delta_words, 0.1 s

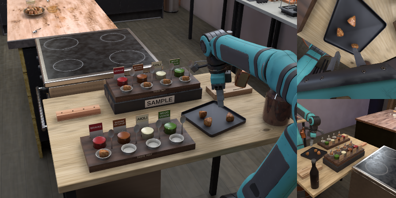R 266 670 1157, 18 98 -7, 20 3 98, 40. Camera 1587, 0 50 87, 100 0 0

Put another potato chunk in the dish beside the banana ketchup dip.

R right 34 down 30 away 23 tipaway 1 cw 6 tipright 2
